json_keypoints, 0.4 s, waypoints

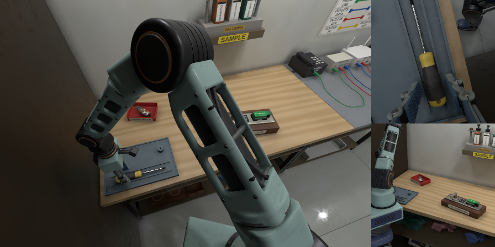R 232 445 58, 2 -4 -100, -87 -49 0, 45. Base. Head 12 51. Camera -6 151 735, 62 13 -78, 21 -98 0
{"arm": {"points": [229.9, 450.7, 177.6, 260.8, 461.3, 57.6, 203.8, 429.7, 57.8]}, "base": [0.0, 0.0, 0.000], "head": [0.210, 0.891]}

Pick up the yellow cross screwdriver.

{"arm": {"points": [228.9, 451.2, 155.4, 259.1, 461.6, 35.4, 203.7, 430.6, 35.6]}, "base": [-0.2, -0.1, 0.000], "head": [0.208, 0.890]}
